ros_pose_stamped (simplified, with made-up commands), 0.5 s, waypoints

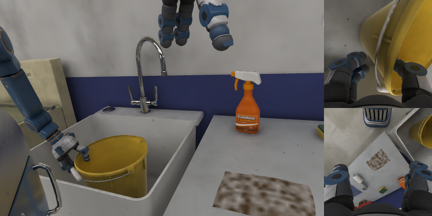R 446 35 1228, 0 0 -100, 0 100 0, 115, tips 0 -72 116, 15 70 117, -15 70 117. L 202 564 783, 48 -24 -85, 79 -31 53, 40, tips 0 32 116, 15 -31 118, -15 -30 117. Camera 275 -274 1243, 32 89 -34, 92 -37 -11
right_pose: {position: {x: 0.4463, y: 0.0349, z: 1.2282}, orientation: {x: 0.000, y: -1.000, z: 0.000, w: 0.000}}
right_gripper: {position: 0.1146}
right_thumb: {thumb_x: 0.0000, thumb_y: -0.0716, thumb_z: 0.1158}
right_index: {index_x: 0.0153, index_y: 0.0704, index_z: 0.1174}
right_middle: {middle_x: -0.0153, middle_y: 0.0704, middle_z: 0.1174}
left_pose: {position: {x: 0.2024, y: 0.5642, z: 0.7825}, orientation: {x: 0.798, y: 0.535, z: 0.135, w: 0.243}}
left_gripper: {position: 0.0396}
left_thumb: {thumb_x: 0.0000, thumb_y: 0.0318, thumb_z: 0.1161}
left_index: {index_x: 0.0154, index_y: -0.0309, index_z: 0.1177}
left_middle: {middle_x: -0.0150, middle_y: -0.0299, middle_z: 0.1170}

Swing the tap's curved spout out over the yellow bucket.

right_pose: {position: {x: 0.4464, y: 0.0348, z: 1.2282}, orientation: {x: 0.000, y: -1.000, z: 0.000, w: 0.000}}
left_pose: {position: {x: 0.1959, y: 0.5676, z: 0.8646}, orientation: {x: 0.799, y: 0.537, z: 0.141, w: 0.230}}
left_gripper: {position: 0.0519}
left_thumb: {thumb_x: 0.0000, thumb_y: 0.0381, thumb_z: 0.1161}
left_index: {index_x: 0.0154, index_y: -0.0369, index_z: 0.1177}
left_middle: {middle_x: -0.0150, middle_y: -0.0362, middle_z: 0.1181}
